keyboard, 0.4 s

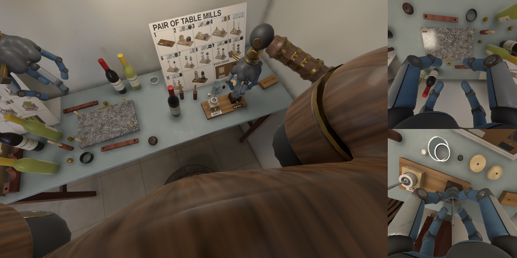R 245 634 507, 0 100 0, 100 0 -8, 45, tips 0 -32 179, 34 0 179, 0 33 179, -31 0 178. L -522 431 357, 0 100 0, -42 0 -91, 76, tips 0 48 179, 48 0 179, 0 -48 179, -48 0 179. Base. Camera 1620, 0 92 38, 100 0 0

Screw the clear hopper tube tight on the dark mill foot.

R> e12 x15
